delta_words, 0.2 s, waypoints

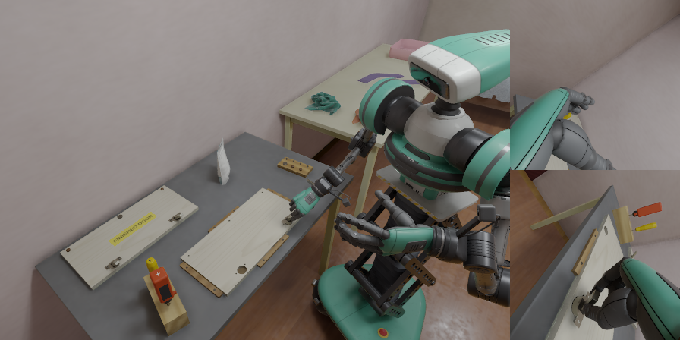R 133 905 861, -41 86 29, -64 -4 -77, 3, tips 16 35 125, 15 61 125, 7 45 62, -10 43 56, -22 42 51. L 208 462 463, -58 -8 81, 82 -1 58, 96, tips 15 12 123, 21 -106 124, 4 -106 125, -13 -107 122, -28 -104 102. Base. Camera 970, -2 61 79, 100 3 0

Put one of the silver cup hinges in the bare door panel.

R down 3 close 3t500510496i502490497m500500500r500500500l500500500 B500500500
